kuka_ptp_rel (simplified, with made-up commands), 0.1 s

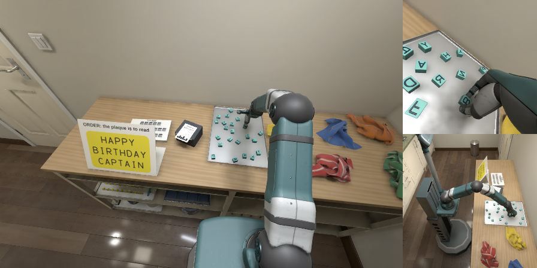R joints 2 52 81 20 6, 712 -8 23, -17 7 -98, 98 -13 -18, 9, tips 15 29 125, 15 62 126, 6 43 74. Torso joints 620. Base. Camera 16 182 747, 63 7 -77, 12 -99 0

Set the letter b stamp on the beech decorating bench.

PTP_REL {A1 -0.01, A2 -0.39, A3 -0.04, A4 0.42, A5 0.01}
GRIP(0.0)
SET_thumb({thumb_x 0.0, thumb_y 3.7, thumb_z -1.9})
SET_index({index_x 0.1, index_y -4.3, index_z -1.1})
SET_middle({middle_x 0.0, middle_y 0.0, middle_z -2.0})
